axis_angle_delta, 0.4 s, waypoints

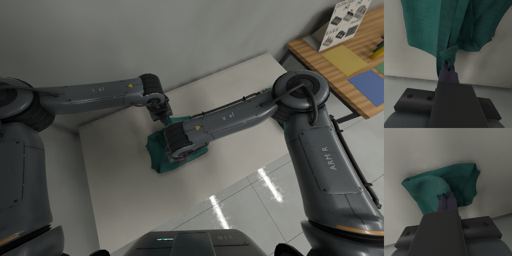R 318 64 187, 5 14 -99, -37 92 11, 5. L 516 141 187, 16 7 -99, -36 93 1, 4. Base. Camera 216 0 803, 36 -1 -93, -3 -100 0

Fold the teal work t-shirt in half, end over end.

right position: 0.1 -0.2 0.0; rotation: -0.98 0.17 -0.11 0.5; gripper: 0.0
left position: 0.1 -0.3 0.0; rotation: 0.34 0.92 0.19 0.5; gripper: 0.0
base: -0.4 1.0 0.0
